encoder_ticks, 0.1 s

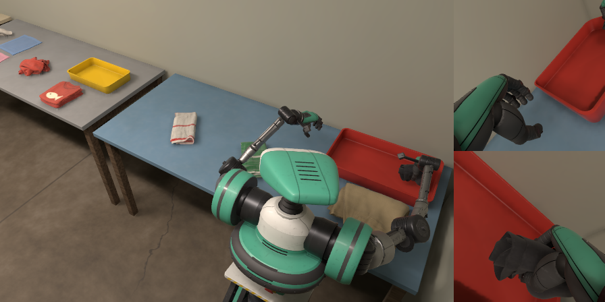R joints 78 30 -42 49 49 -60 3, 757 -314 83, 6 1 -100, 100 7 6, 14, tips 14 26 124, 21 55 126, 4 54 126, -13 49 122, -28 50 109. L joints 62 29 -25 96 45 -74 6, 662 147 209, 28 -13 -95, -86 40 -31, 45, tips 15 -17 124, 21 -77 126, 4 -76 125, -13 -77 121, -28 -79 109. Torso joints 186. Base. Camera -613 -234 1296, 60 41 -68, 54 -84 -3
2930,2391,1565,2604,2611,1370,2080,14,14,26,124,21,55,126,4,54,126,-13,49,122,-28,50,109,2752,2377,1766,3137,2558,1205,2111,45,15,-17,124,21,-77,126,4,-76,125,-13,-77,121,-28,-79,109,186,0,0,2048

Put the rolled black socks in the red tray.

2925,2375,1559,2569,2603,1383,2073,0,15,30,124,21,53,126,4,53,125,-13,48,122,-28,50,109,2751,2377,1766,3137,2558,1205,2111,45,15,-17,125,20,-77,126,4,-76,125,-13,-77,121,-27,-79,109,186,0,0,2048
